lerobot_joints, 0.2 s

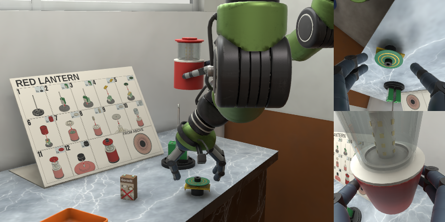R joints 29 23 59 74 -99 1, 679 -300 905, 81 50 -31, 52 -85 0, 89, tips 0 -53 146, 12 53 146, -12 53 146. L joints -47 -14 95 -42 -66 -65, 380 -5 717, 26 -33 -91, 69 72 -7, 77, tips 0 48 146, 12 -47 147, -12 -47 147. Torso joints 647. Base. Camera -336 787 1095, 70 -68 -21, -69 -72 0
{"right_j1.pos": 28.9, "right_j2.pos": 23.4, "right_j3.pos": 58.8, "right_j4.pos": 74.4, "right_j5.pos": -99.5, "right_j6.pos": 1.3, "right_grip.pos": 70, "right_thumb_x.pos": 0.0, "right_thumb_y.pos": -52.7, "right_thumb_z.pos": 145.5, "right_index_x.pos": 11.5, "right_index_y.pos": 52.9, "right_index_z.pos": 146.0, "right_middle_x.pos": -11.5, "right_middle_y.pos": 53.3, "right_middle_z.pos": 146.1, "left_j1.pos": -46.6, "left_j2.pos": -14.0, "left_j3.pos": 94.8, "left_j4.pos": -41.9, "left_j5.pos": -66.0, "left_j6.pos": -64.7, "left_grip.pos": 61, "left_thumb_x.pos": 0.0, "left_thumb_y.pos": 47.5, "left_thumb_z.pos": 145.5, "left_index_x.pos": 11.5, "left_index_y.pos": -46.7, "left_index_z.pos": 146.7, "left_middle_x.pos": -11.5, "left_middle_y.pos": -46.7, "left_middle_z.pos": 146.8, "t1.pos": 646.7, "forward.pos": 0.0, "left.pos": 0.0, "turn_left.pos": 0.0}

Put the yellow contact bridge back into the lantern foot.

{"right_j1.pos": 28.9, "right_j2.pos": 23.4, "right_j3.pos": 58.9, "right_j4.pos": 74.5, "right_j5.pos": -99.5, "right_j6.pos": 1.3, "right_grip.pos": 59, "right_thumb_x.pos": 0.0, "right_thumb_y.pos": -18.6, "right_thumb_z.pos": 141.5, "right_index_x.pos": 11.5, "right_index_y.pos": 25.5, "right_index_z.pos": 144.3, "right_middle_x.pos": -11.5, "right_middle_y.pos": 24.8, "right_middle_z.pos": 144.7, "left_j1.pos": -46.9, "left_j2.pos": -11.6, "left_j3.pos": 89.2, "left_j4.pos": -43.0, "left_j5.pos": -63.9, "left_j6.pos": -62.1, "left_grip.pos": 61, "left_thumb_x.pos": 0.0, "left_thumb_y.pos": 47.8, "left_thumb_z.pos": 145.5, "left_index_x.pos": 11.5, "left_index_y.pos": -46.4, "left_index_z.pos": 146.4, "left_middle_x.pos": -11.5, "left_middle_y.pos": -46.4, "left_middle_z.pos": 146.5, "t1.pos": 646.8, "forward.pos": 0.1, "left.pos": -0.1, "turn_left.pos": 0.0}
